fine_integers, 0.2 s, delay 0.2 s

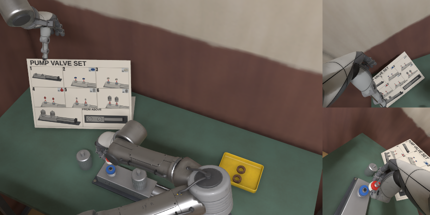R 508 -232 126, 0 0 -100, 42 91 0, 23, tips 15 28 134, 25 67 135, 6 68 135, -11 46 60. L 694 -45 480, 0 0 -100, -100 0 0, 104, tips 9 10 133, 25 -112 135, 6 -113 135, -11 -113 131. Camera -149 -529 1227, 64 10 -76, 15 -99 -1
50816,-23200,12596,6755,30658,43,2339,1483,2774,13397,2533,6688,13539,627,6778,13530,-1071,4619,5998,69439,-4451,48050,22212,-22211,-49,10370,877,991,13309,2492,-11246,13485,646,-11257,13531,-1140,-11328,13127

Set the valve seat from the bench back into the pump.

49356,-23257,10297,6990,30628,49,896,1584,4480,12987,2398,5871,13300,643,6072,13235,-1069,4605,6029,69493,-4444,48012,22217,-22213,-24,10370,877,991,13309,2492,-11246,13485,646,-11257,13531,-1140,-11328,13127
